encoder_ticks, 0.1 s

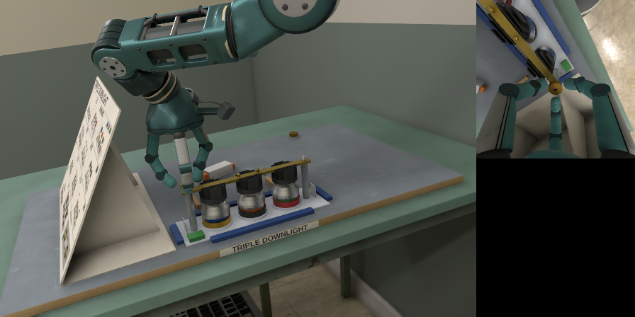R joints -62 39 48 -36 -106 -65, 351 387 939, 0 0 -100, -56 83 0, 33, tips 0 -25 152, 21 12 152, -21 12 152. Torso joints 827. Base. Camera -315 391 1219, 92 -14 -36, -19 -97 -11
1337,2491,2597,1642,846,1304,33,0,-25,152,21,12,152,-21,12,152,827,0,0,2048

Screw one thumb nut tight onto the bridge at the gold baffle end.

1325,2397,2770,1592,969,1020,33,0,-24,152,21,12,152,-21,12,152,827,0,0,2048
